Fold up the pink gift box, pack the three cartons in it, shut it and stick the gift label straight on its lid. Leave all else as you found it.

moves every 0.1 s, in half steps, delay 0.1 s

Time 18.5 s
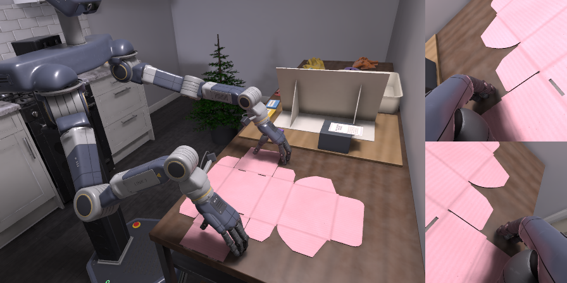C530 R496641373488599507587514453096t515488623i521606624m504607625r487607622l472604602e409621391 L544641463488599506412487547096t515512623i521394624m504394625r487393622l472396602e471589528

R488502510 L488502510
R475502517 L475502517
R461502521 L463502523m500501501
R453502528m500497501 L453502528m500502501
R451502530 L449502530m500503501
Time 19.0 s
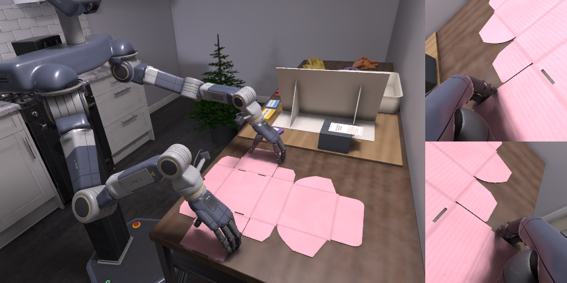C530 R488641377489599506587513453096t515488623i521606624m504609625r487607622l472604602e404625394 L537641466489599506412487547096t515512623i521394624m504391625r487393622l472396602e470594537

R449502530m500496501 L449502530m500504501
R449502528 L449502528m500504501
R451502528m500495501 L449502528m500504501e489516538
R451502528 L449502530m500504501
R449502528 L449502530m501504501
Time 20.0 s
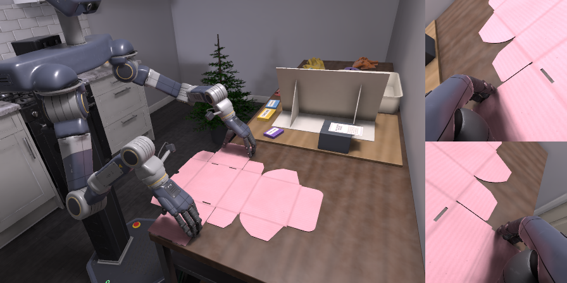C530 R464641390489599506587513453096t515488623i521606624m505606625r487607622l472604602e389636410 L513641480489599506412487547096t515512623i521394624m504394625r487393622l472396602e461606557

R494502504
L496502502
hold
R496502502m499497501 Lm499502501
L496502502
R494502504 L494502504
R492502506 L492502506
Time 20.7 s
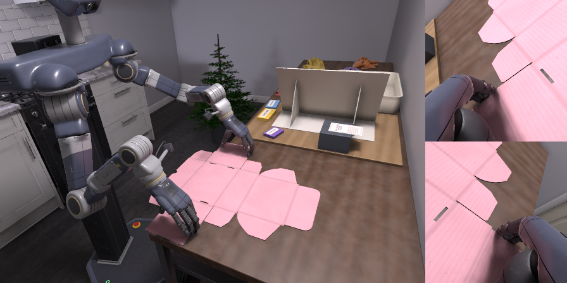C530 R464641390488599506587513453096t515488623i521606624m504607625r487607622l472604602e389636411 L512641480488599506413487547096t515512623i521394624m504394625r487393622l472396602e461606557

R492502504
hold
hold
R498500502 L498500502
R498484500 L498488502
R500464500 L500474500m500502501
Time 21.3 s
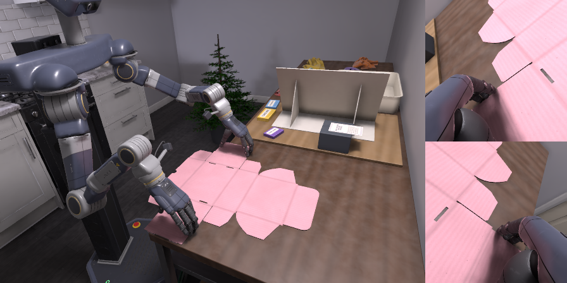C530 R463640391488599506587514453096t515488623i521606624m504605626r487607622l472604602e389636410 L511640480488599507413486547096t515512623i521394624m504395626r487393622l472396602e461606557

R502452500m500501500 L502466498m501499500
R502456500m500502499 L502466498
R502474500m500503499 L500478500m500498499
R500490500 Le506490502
hold
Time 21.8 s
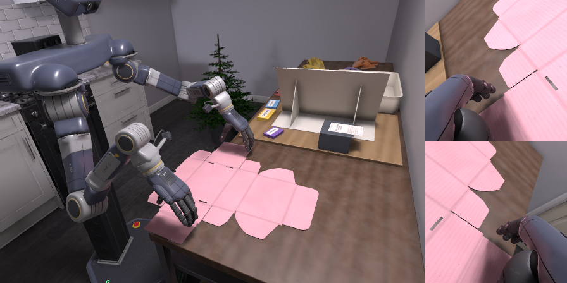C530 R464631390487599507587514453096t515488623i521606624m504606625r487607622l472604602e394632402 L512634480487599507413486546096t515512623i521394624m504394625r487393622l472396602e463603557

hold
Rt514493497i501510496m500511498r499509497l498505497
Rt517484492i502507497m501517495r498516493l496505497
Rt514484492i503507497m501516494r497516493l495504497
Rt510490494i502507497m501516493r497515492l496504497
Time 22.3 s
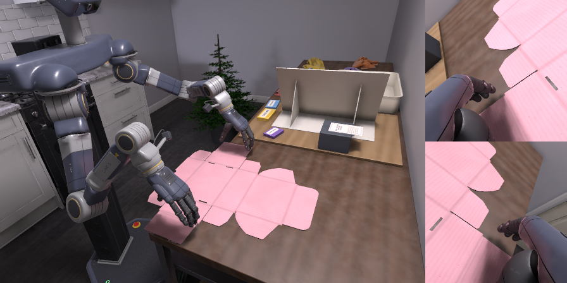C530 R464631390487599507587514453096t529477618i522611622m504620622r486619617l469609600e394632402 L512634480487599507413486546096t515512623i521394624m504394625r487393622l472396602e463602557

Rt510496497m500516492r498514490l497504497
Rt515499496i501506496m500514492r498514489
Rt516499495i501506496m500511493r499513488l499504496
Rt515498494i501506496m500508495l499504496
Rt513500495i501507496m500506496r500505495l499504496
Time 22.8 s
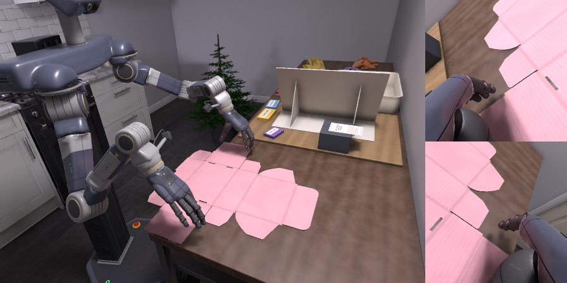C530 R464631390487599507587514453096t550471611i524617619m504642610r483641601l466612597e394632402 L512634480487599507413486546096t515512623i521394624m504394625r487393622l472396602e463602557

Rt514501494m500505496
Rt514502494i500506496m500505497l498504496
Rt513502494i500506496m500504498l498504496
R498498498500498500500t513502493i500506496m500504497 L494498496498500498500
R496500486500486498500t514502491i501506496m500503497l499504496 L463500473494502490500
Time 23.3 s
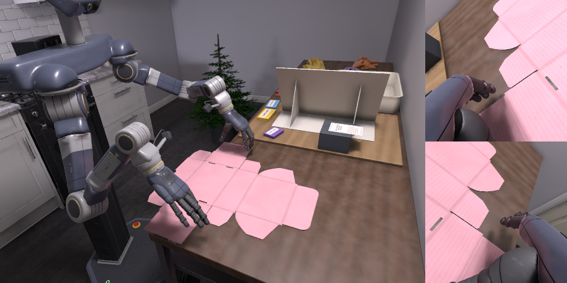C530 R464631390487599507587514454096t572476603i525626614m504651605r483645598l465614595e394632402 L512634480487599507413486546096t515512623i521394624m504394625r487393622l472396602e463603557

R493502474500472496500t514500488i501506495l499504496 L430500448489504482500
R493502468500466496500t514499486i501506495l499504496 L416498437489504478500
R495500468500464498500t513500486i500505495l499504496e487488478 L416498437487504478500
R499502468500464498500t512502486i500505495l499504496e489486474 L416502437487504480500
R501502470500466496500t511502485i500505495l499504496 L416502439487504480500
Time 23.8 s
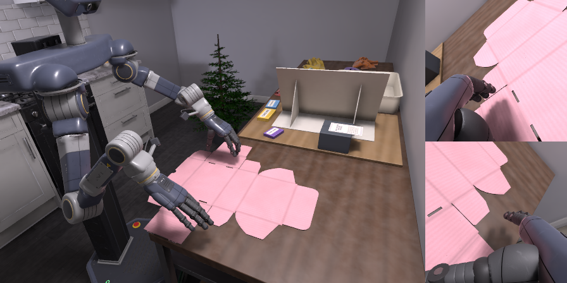C530 R463632382488599503597513480096t596483587i526634607m504653602r483645598l464618591e390630398 L494633465505600497413506550096t515512623i521394624m504394625r487393622l472396602e458611552

R503502470500466496500t510502486l499504496 L416502439487504478500e489522464
R505500468500464498500t507503490i501505495l498504495 L414500441487504478500e491518458
R507502470500464498500t507503489i501505494l498503495 L414500441487504480500e488518452
R509502470500466496500t507503486i501505494l499503496 L418502443487504480500e486516448
R511502472500466496500t507504487i501505495l499502497 L430502452489504482500
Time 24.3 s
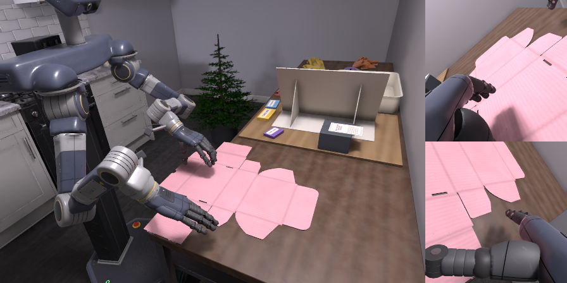C530 R465633373490599500599510514096t610490568i526640602m504653602r483645598l462623586e390625391 L471634447524596484419529551096t515512623i521394624m504394625r487393622l472396602e455617540

R513500472500466496500t506504486i500505495 L449502466494504488500
R515500474498466498500t505504486i500504494 L471500483496502494500
R517502475498464498500t505504484i500501498
R519506475502466496500t504506485i500502497
R523512477504466492500t503505485i501504495
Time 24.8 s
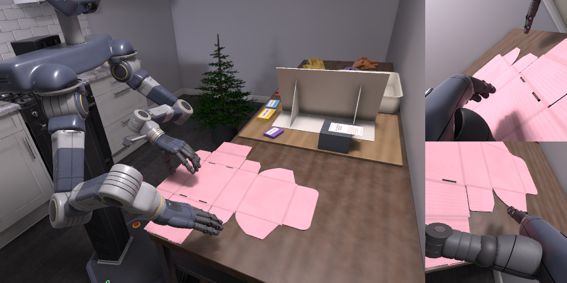C530 R470634365493600497588508546096t621502546i526642598m504653602r483645598l461624584e395618383 L462634440531593479422537550096t515512623i521394624m504394625r487393622l472396602e453618535

R525522479508468490500 L500502502
R529530483510470488500i500502497 L500508502
R532534485510470488500 L500520502
R534536487510468488500i500498503 L502528500
R538534489512468488500 L502532500
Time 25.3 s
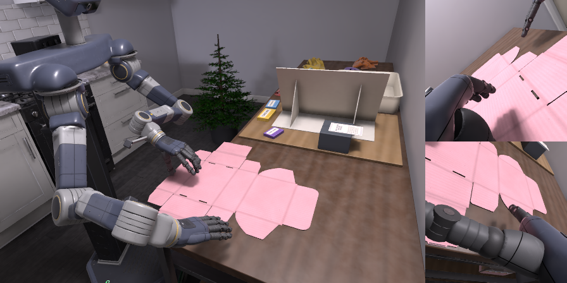C530 R479642360502600505570495571096t623504533i527645594m504653602r483645598l461624584e404611379 L463637440531593480422537551096t515512623i521394624m504394625r487393622l472396602e452620536

R538534493512470488500i500498502 L502532500e496504508
R530536501508478490500i500499500 L502524502
R524534513504486494500i500499500 L500514502
R523524535
R528510553500498498500 L498502502t500499500
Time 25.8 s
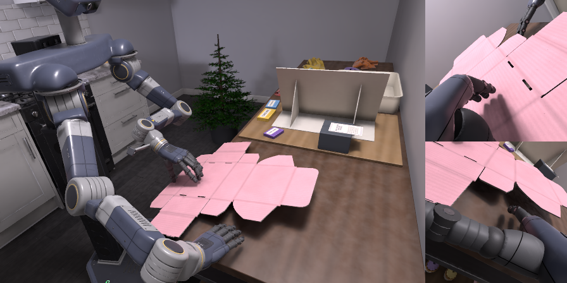C530 R488651360509599515553483583096t623504533i527643597m504653602r483645598l461624584e416604379 L463644439531593480422537551096t515512623i521394624m504394625r487393622l472396602e451621538

R532504565i500501500
R534500569
R534498571e505522518
R532498565e505516516
R517498539
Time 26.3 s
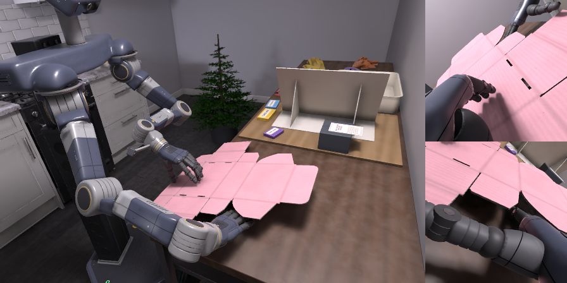C530 R498653378509599514552483583096t623504533i527644597m504653602r483645598l461624584e417611385 L463644439531593480422537551096t515512623i521394624m504394625r487393622l472396602e451621538

R505498516
hold
hold
hold
L500496502508500510500
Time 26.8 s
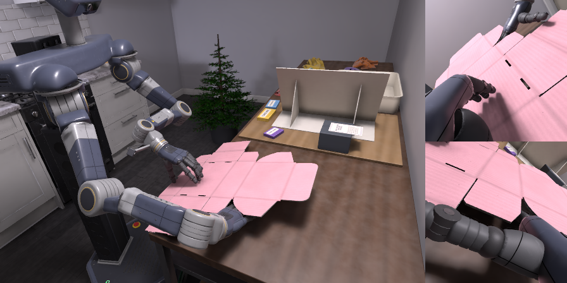C530 R499653381509598515552483583096t623504533i527644597m504653602r483645598l461624584e417612386 L463644439531593480422537551096t515512623i521394624m504394625r487393622l472396602e451621537

L500492502515500522500
L500490500517500525500
Rm500501499 L500490500517500527500
Rm500501498 L500490500517500527500e519474471
L500494500517500527500e519472471
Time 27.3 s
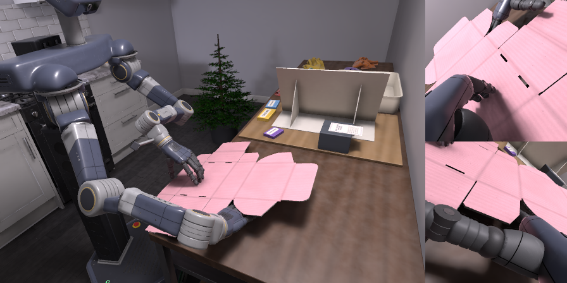C530 R499653381509598515553483583096t623504533i527644597m504654602r483645598l461624584e417611386 L463642439508600494417510554096t515512623i521394624m503392625r487393622l472396602e455616530

L502496500519500527500
L502500500517500525500m501503501
Rm499500500 L500504500511500518500m501504502
Rm499499502 Lt500501500
Rm499497504 Lm502504502
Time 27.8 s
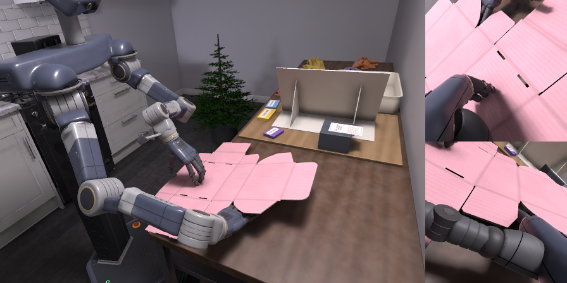C530 R499653381509599515552483583096t623504533i527644597m504653602r483645598l461624584e417611386 L464640439493600504416492554096t515512623i521394624m503391624r487393622l472396602e458611525

Rm500496505 Lm502505502
Ri500501498m501498502
Ri500501499m502501499 L496516504m502506503
Ri500499500m502504496 L494522504
Rm502505494 L494528504
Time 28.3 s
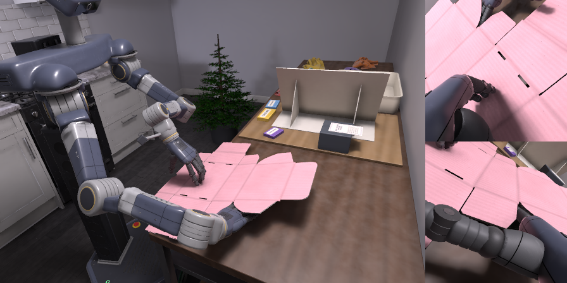C530 R499653381509598515553483583096t623504533i527644596m505652603r483645598l461624584e417611386 L464640439494600504416493554096t515513623i521394624m504392625r487393622l472396602e458612525

Ri500499500m500505493 L494532504m502506502
Rm498505493 L494534504
Ri501504496m498504495 L492536504m502506503
Ri500505494m499501498 L492538506
Ri499505494m500498503 L492538506
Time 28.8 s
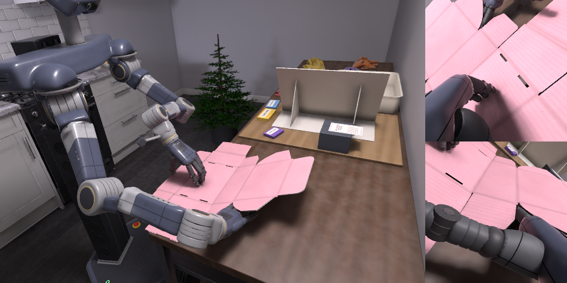C530 R499653381509599514552483584096t623504533i528643598m504657597r483645598l461624584e417611386 L464642439497600502416496554096t515513623i521394624m504393624r487393622l472396602e457613526

Ri497506493m500497504
Ri496505495m500496504
Ri495503497m500498502 Lm502506504
Ri495499500m500499500
Ri497500499 Lm503506504
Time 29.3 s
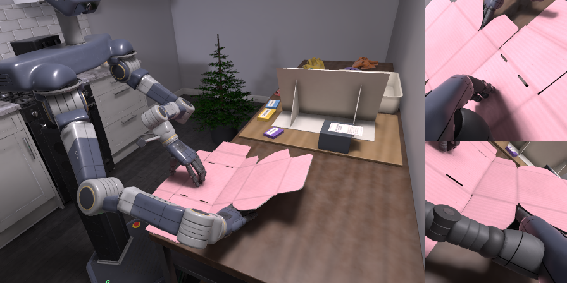C530 R499653382509599514552483584096t623504533i524646594m504653602r483645598l461624584e417611386 L464642439498600502416497554096t515513623i521394624m504393624r487393622l472396602e456613527

R502488500i502503496 L492538506
R502464500500496500500i504503496m500501499 L492540506
R496446502500494500500i505503496m500500501 L492542506m503506504
R478446513i504504494m500501500
R461458523i505504494
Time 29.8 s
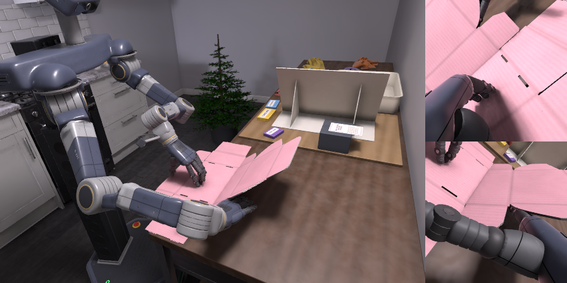C530 R497644383509599514550483585096t623504533i527647593m504654602r483645598l461624584e416611384 L464642439498600501416498554096t515513623i521394624m504394625r487393622l472396602e456614527

R451470528i504504494
R449474528498498504500i503504493m500499500 L490544506
R451474526486498510500i501503495 Lm502505505
R455472521474498515500i499502496
R463474517471498517500i498501498
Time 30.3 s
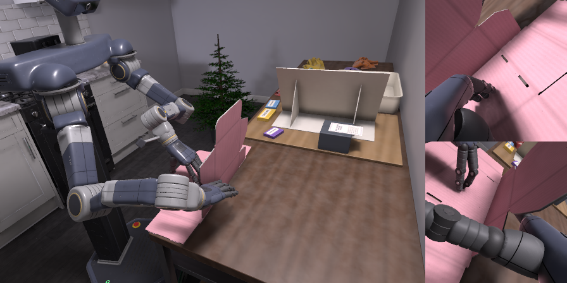C530 R483635389503600504551495586096t623504533i527650588m504653602r483645598l461624584e407617386 L464642439499600500416499554096t515513623i521394624m504394625r487393622l472396602e456614527

R470476515471500519500i499500500e497484480 Lm503505504
R474478515471500519500i502500500e497472472
R477480517469498519500i505500499e501466470
R479484519469498519500i508499500e507460470
R479490519471498519500i511499500e509460472 Lm503506503
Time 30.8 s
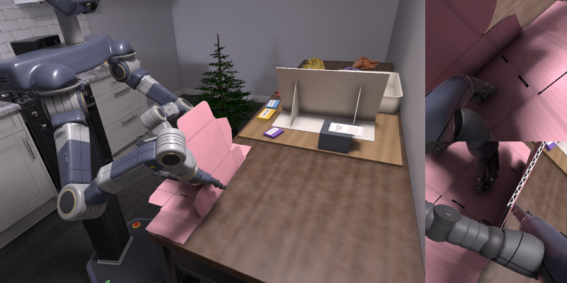C530 R475629393486596475549529582096t623504533i527648591m504653602r483645598l461624584e407609379 L464642439499600500416499554096t515513623i521394624m504393626r487393622l472396602e456614527

R477498521471498519500i510501497e507464476
R479504519476498515500i507503494e505470482
R488504510488498508500i503504493e502484490
Ri502503494
Ri503503495
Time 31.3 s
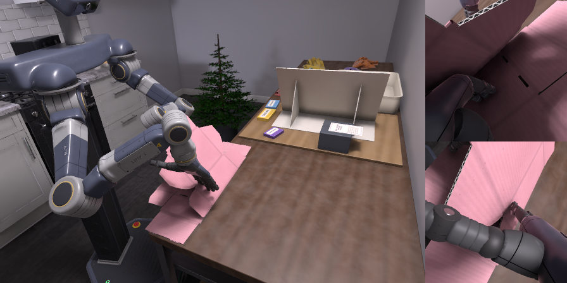C530 R470628395476589460546547575096t623504533i527650588m504653602r483645598l461624584e408603375 L464642439499600500416499554096t515513623i521394624m504394625r487393622l472396602e456614527

Ri504502497
R502508502i505500499
R500512502i507495506
R498516504i507489514
R498518504i509489514
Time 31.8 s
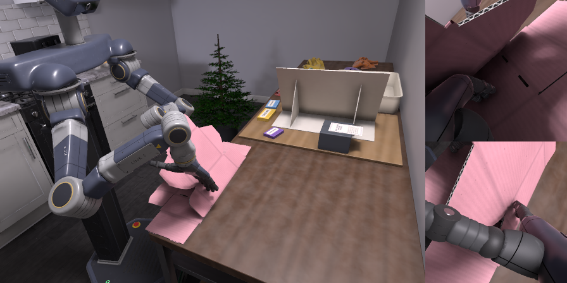C530 R470629396477589461547545576096t623504533i526651587m504653602r483645598l461624584e407604375 L464642439499600500416499554096t515513623i521394624m504393625r487393622l472396602e456614527

R498518502i510488513
R498518500i510488513 L494544504
R498520500i510488513
R496520500i511490511 L494546504
R496522500i510491510
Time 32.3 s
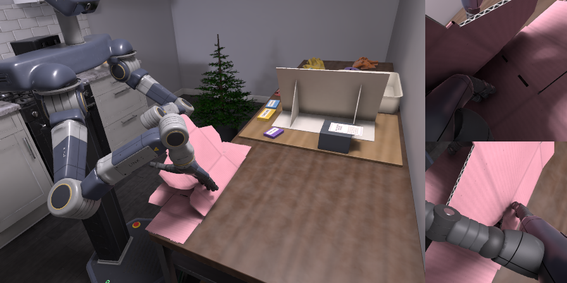C530 R470630396478591464548542577096t623504533i527649589m504653602r483645598l461624584e406606376 L464642439500600500416500554096t515513623i521394624m504393625r487393622l472396602e456614527

Ri511492509
R498522500i511493508
R498522502i511494508 Lm503507504
hold
Ri510491511
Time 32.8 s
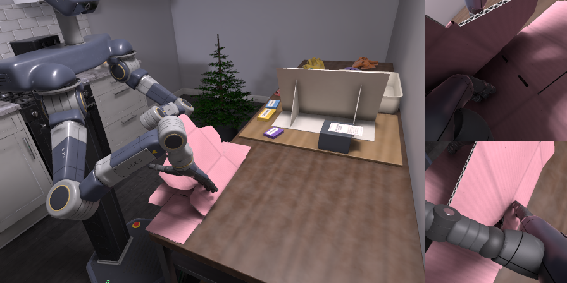C530 R470631396478591464549542577096t623504533i527651587m504653602r483645598l461624584e405606376 L464642439500600500416500554096t515513623i521394624m504393625r487393622l472396602e456614527

Ri510489514 Lm504508504
hold
Ri510488514
R500514500490492508500
R508502494492492506500i510488513e512474486
R516492485496492504500i510488513e509458476
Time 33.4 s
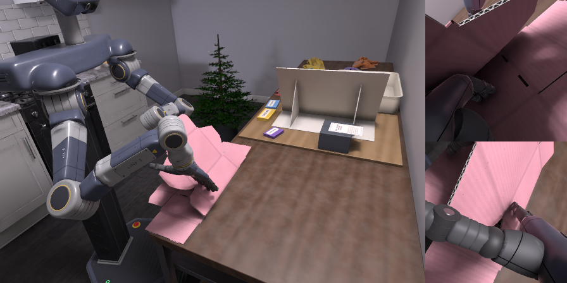C530 R470630396479591465549540577096t623504533i528649590m504653602r483645598l461624584e406605375 L464642439500600500416500554096t515513623i521394624m504393625r487393622l472396602e456614527

R517492481504492500500i508488513e501462478 Lm503508504
R517498479512494494500i502488512e489478484
R519508477520496487500i495491509e482502497
R523514477525498483500i488498502e480520507
R525520479529498483500i489507493e484526511
